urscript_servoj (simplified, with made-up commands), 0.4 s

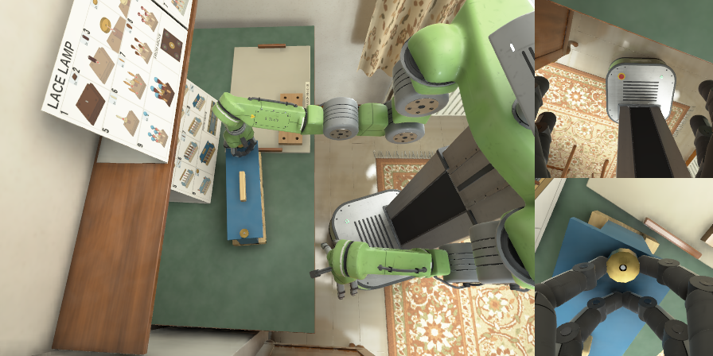R joints 19 -3 84 26 131 134 -83, 544 -348 153, 0 0 -100, -97 -25 0, 21, tips 19 -19 146, 18 18 146, -18 3 146, -18 -7 146. L joints -16 -55 94 81 105 165 -149, 374 120 178, 1 0 -100, 0 -100 0, 126, tips 18 74 147, 18 -74 147, -18 -74 147, -18 74 147. Torso joints 752. Base. Camera 514 168 1213, -2 -34 -94, -96 27 -8
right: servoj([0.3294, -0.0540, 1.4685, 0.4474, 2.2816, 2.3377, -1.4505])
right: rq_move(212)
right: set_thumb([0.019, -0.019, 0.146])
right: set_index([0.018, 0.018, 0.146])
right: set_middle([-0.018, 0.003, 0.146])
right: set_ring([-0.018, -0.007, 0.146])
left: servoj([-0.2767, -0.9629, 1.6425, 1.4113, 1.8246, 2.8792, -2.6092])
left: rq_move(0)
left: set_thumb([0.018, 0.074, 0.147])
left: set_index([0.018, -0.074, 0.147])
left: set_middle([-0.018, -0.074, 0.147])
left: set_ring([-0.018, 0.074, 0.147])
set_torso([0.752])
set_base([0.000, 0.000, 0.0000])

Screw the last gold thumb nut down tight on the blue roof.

right: servoj([0.3247, 0.0388, 1.2808, 0.5994, 2.2141, 2.4330, -0.6908])
right: rq_move(242)
right: set_thumb([0.019, -0.003, 0.140])
right: set_index([0.018, -0.004, 0.137])
right: set_middle([-0.018, -0.018, 0.134])
right: set_ring([-0.018, 0.014, 0.134])
left: servoj([-0.2767, -0.9650, 1.6422, 1.4137, 1.8247, 2.8791, -2.6090])
set_base([0.000, 0.000, -0.0002])
